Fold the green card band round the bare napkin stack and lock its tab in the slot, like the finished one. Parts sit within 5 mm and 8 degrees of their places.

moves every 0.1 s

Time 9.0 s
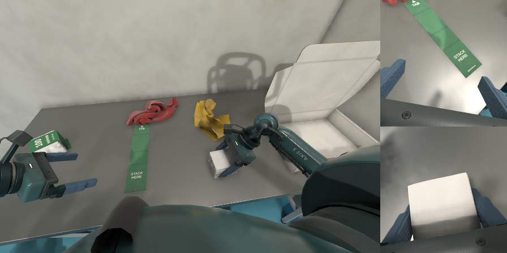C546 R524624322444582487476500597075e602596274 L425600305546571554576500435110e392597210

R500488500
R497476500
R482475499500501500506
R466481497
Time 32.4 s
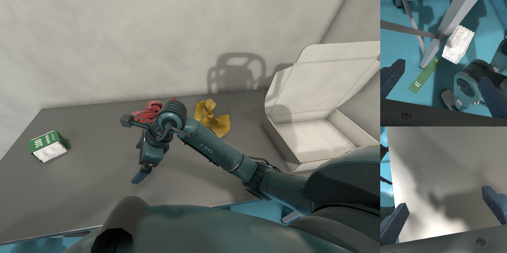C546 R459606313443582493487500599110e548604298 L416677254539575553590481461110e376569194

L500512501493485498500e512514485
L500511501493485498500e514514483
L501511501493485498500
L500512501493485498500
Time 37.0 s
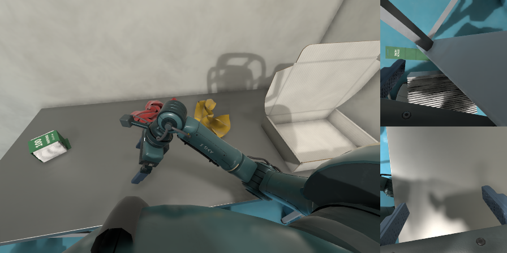C546 R459606313443582493487500599110e548604298 L441707281504594534582477552110e420612203

hold
L500500500500500500494
hold
L500500500500500500494
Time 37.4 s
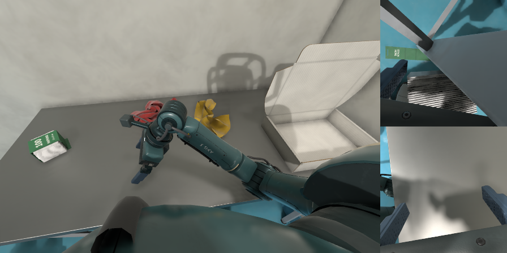C546 R459606313443582493487500599110e548604298 L441707281504594534582477552101e420612203

L500500500500500500494
L500500500500500500494
L500500500500500500494
L500500500500500500494
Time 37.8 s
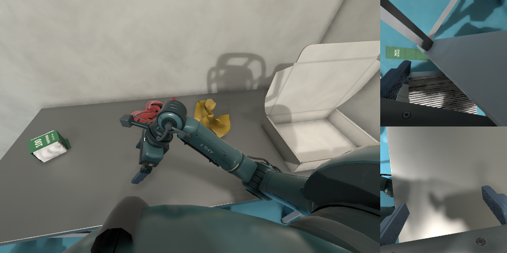C546 R459606313443582493487500599110e548604298 L441707281504594534582477552094e420612203

hold
hold
L500500500500500500494
hold
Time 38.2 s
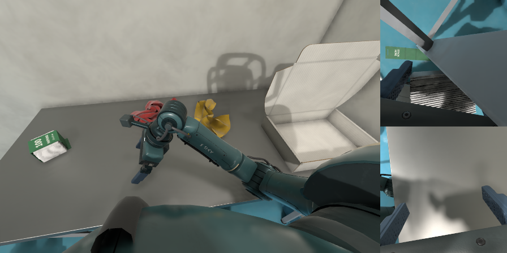C546 R459606313443582493487500599110e548604298 L441707281504594534582477552090e420612203

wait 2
L500500500500500500494
hold
L500500500500500500504
hold
L500500500500500500504
hold
B499500500
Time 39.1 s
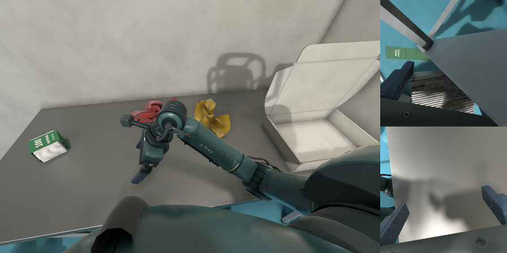C546 R459606313443582493487500599110e548604298 L441707281504594534583478552086e420612203

L500500500500500500504 B491501500
B477501500
B461502500
B449502500
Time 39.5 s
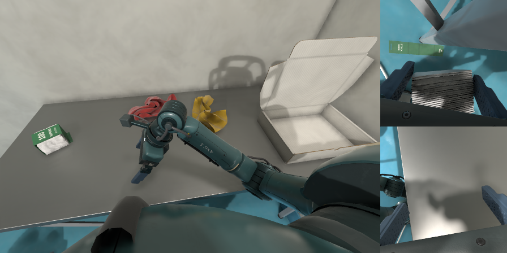C546 R459606313443582492487500599110e547604301 L441707281504594534583478552085e420612206

B444503500
L500500500 B445502500
B453502500
B465502500
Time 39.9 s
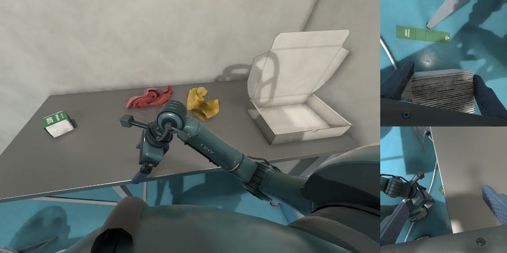C546 R459606313443582493487500599110e547604301 L441707282504594534583478552085e420612206

B481501500
hold
hold
L500500500500500500504
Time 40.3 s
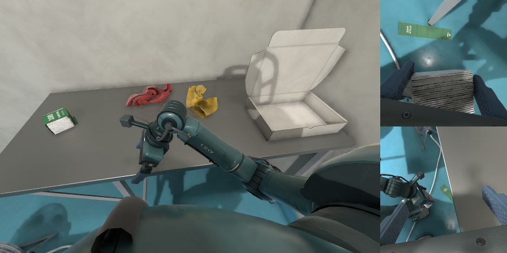C546 R459606313443582493487500599110e548604298 L441707281504594534583478552085e421612203

L500500500
hold
hold
hold
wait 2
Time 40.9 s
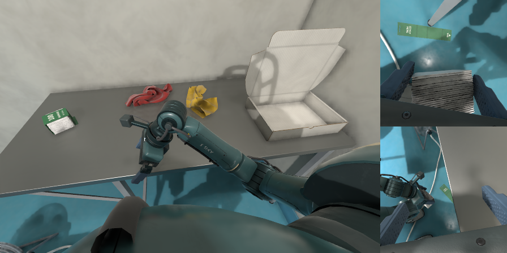C546 R459606313443582493487500599110e548604298 L441707281504594534583478552085e420612204

R513497506500503501500 L500491497
R527493513500507503500 L499483494
R538490518501509504500 L499478492500500500504
R543489520501510504500e536502492 L499477492
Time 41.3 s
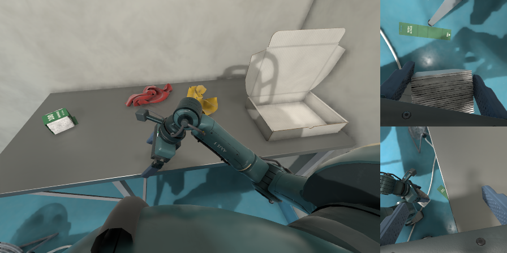C546 R466604317440580497494499600110e557604297 L441702280504594534583478552084e418611199

R546488521500511504500e536501489 L499477492
R547488522500512504500e537499488 L498474493499499499500
R547488522501512504500e537497488 L498469496499498498500
R546488522501511504500e535496487 L497464499499497496504
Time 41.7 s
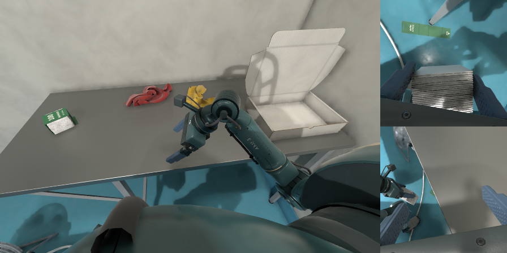C546 R488598327436576509512498599110e573604292 L440690276505594534582477553082e413607194

R546488522500511504500e533495485 L497460502498495494500
R547488522500512504500e531494484 L496457506497493493500
R547488522501512504500e528494483 L496456507496493492500
R547488521501511504500e524495483 L496455508496493492500
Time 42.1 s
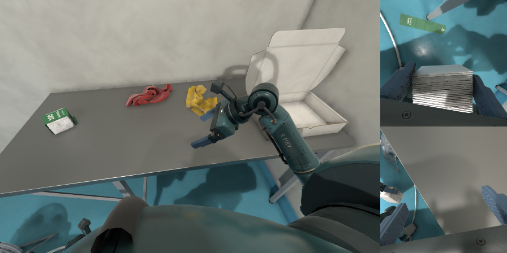C546 R508593336434572521529498596110e587602286 L438672278511595531574471561081e407603192

R547488521500511504500e520495483 L495455508497493493500
R546489521500511504500e517495485 L496455507497493493500
R538491518501510503500e512497488 L496455508497493492500
R529493513501507502500 L497454509497493492500
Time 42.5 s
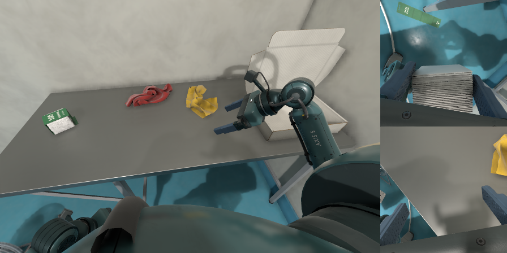C546 R527588344434568532543500590110e594600279 L437652281519594528563466570081e401601195

R515496507500504501500 L499455509496492491500e495501514
R505499503 L502455511496492491500e499504518
L505456513496491490500e500506523
L506456514496491490500e500507528
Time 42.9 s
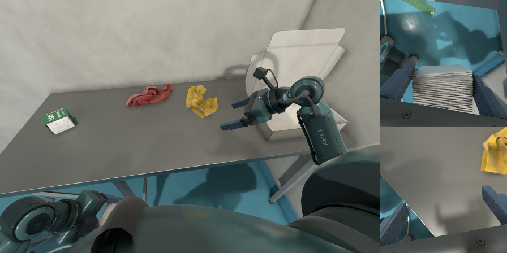C546 R531587346434567534546500589110e595600278 L437633286528592526550463579081e400602202

L508455514496491489500e502507532
L509456515496490489500e502505535
L511457516495490489500e492495536
L512459517495490490500e481485537
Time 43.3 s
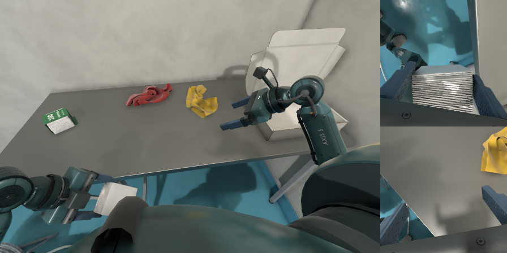C546 R531587346434567534546500589110e595599279 L440616291538589525534461586081e399603217

L513464522496491490500e480481537
L516470527496491490500e493489539
L520479532496492491500e508498540
L522488534497493492500
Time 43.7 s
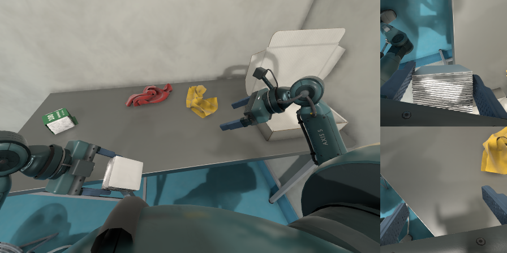C546 R531587346434567534546500589110e595600278 L448601303548584525515464592081e396598234

L522496536498494493500
L522500537499495495500
L522502537499495495500
L521503537499495495500
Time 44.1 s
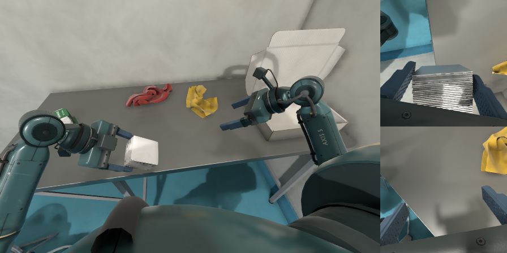C546 R530587346434567534546500589110e595600278 L457600319553581527504466594081e404599247

L521504536499495495500
L521503536499495496500
L522503537498496496500
L521503536498496495500
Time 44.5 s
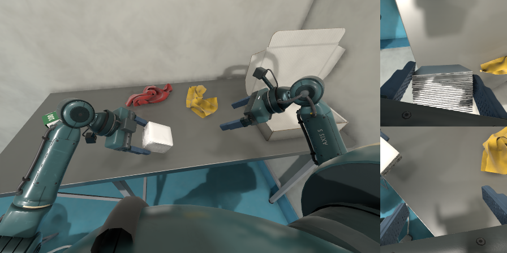C546 R531587346434567534546500589110e595600279 L467601334557578528496469595081e413597258

L518503531499496496500
L514502525500496497500
L508501514
hold
